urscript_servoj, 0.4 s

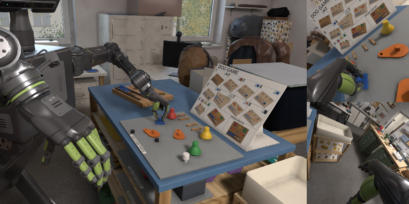R joints 57 72 -17 130 -101 104 -135, 376 -317 258, 0 0 -100, 100 0 0, 96, tips 15 -12 123, 21 106 124, 4 106 125, -13 107 122, -28 104 102. L joints 82 88 -101 131 39 -74 93, 376 405 32, 0 -1 -100, -78 -62 0, 8, tips 15 -34 124, 24 -56 126, 6 -58 125, -9 -40 61, -21 -40 55. Torso joints 413. Base. Camera 594 -638 526, -22 91 -36, 97 25 4
servoj([0.9900, 1.2564, -0.2947, 2.2740, -1.7577, 1.8096, -2.3605]) # right
rq_move(0) # right
set_thumb([0.015, -0.012, 0.123]) # right
set_index([0.021, 0.106, 0.124]) # right
set_middle([0.004, 0.106, 0.125]) # right
set_ring([-0.013, 0.107, 0.122]) # right
set_little([-0.028, 0.104, 0.102]) # right
servoj([1.4320, 1.5414, -1.7624, 2.2854, 0.6826, -1.2982, 1.6236]) # left
rq_move(233) # left
set_thumb([0.015, -0.034, 0.124]) # left
set_index([0.024, -0.056, 0.126]) # left
set_middle([0.006, -0.058, 0.125]) # left
set_ring([-0.009, -0.040, 0.061]) # left
set_little([-0.021, -0.040, 0.055]) # left
set_torso([0.413])
set_base([0.000, 0.000, 0.0000])

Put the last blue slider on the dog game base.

servoj([0.9898, 1.2571, -0.2940, 2.2748, -1.7568, 1.8096, -2.3599]) # right
servoj([1.4688, 1.5970, -1.7117, 2.3106, 0.7485, -1.3122, 1.5242]) # left
rq_move(255) # left
set_thumb([0.016, -0.041, 0.123]) # left
set_index([0.023, -0.051, 0.124]) # left
set_middle([0.006, -0.055, 0.124]) # left
set_ring([-0.009, -0.041, 0.058]) # left
set_little([-0.021, -0.041, 0.052]) # left
set_base([0.000, 0.000, -0.0002])
